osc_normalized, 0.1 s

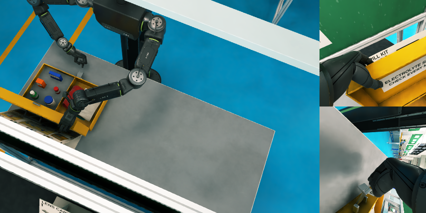R 269 -210 54, 58 37 -72, -64 75 -14, 0, tips 18 37 68, 15 40 104, 5 36 63, -8 34 56, -19 32 51. L 697 -36 312, 0 -37 -93, -100 0 0, 55, tips 13 -10 106, 18 -76 107, 4 -79 105, -10 -80 102, -23 -80 90. Base. Camera 1027 550 1894, -36 -10 -93, -40 91 6

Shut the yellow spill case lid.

[0.000, 0.000, 0.000, 0.000, 0.000, 0.000, 1.00, 0.000, 0.000, 0.000, 0.000, 0.000, 0.000, 0.000, 0.000, 0.000, 0.000, 0.000, 0.000, 0.000, 0.000, 0.000, -0.003, 0.000, 0.001, 0.000, 0.000, 0.000, -0.43, 0.007, -0.074, 0.010, -0.001, 0.019, 0.003, 0.000, 0.012, 0.001, 0.000, 0.024, 0.006, -0.001, 0.018, 0.006, 0.000, 0.000, 0.000]
